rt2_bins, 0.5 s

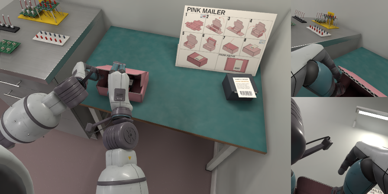R 541 -168 225, 85 30 -43, 45 -3 89, 21, tips 21 30 153, 22 87 155, 8 55 93. L 616 -41 106, 59 -34 -74, -56 -83 -7, 0, tips 20 -46 154, 24 -70 155, 9 -56 79. Base. Camera 103 -372 740, 56 12 -82, 21 -98 0

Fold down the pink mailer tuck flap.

0 147 136 112 121 121 134 212 128 128 128 128 128 128 128 128 128 128 128 128 128 128 128 254 128 128 128 128 128 128 128 128 128 128 128 128
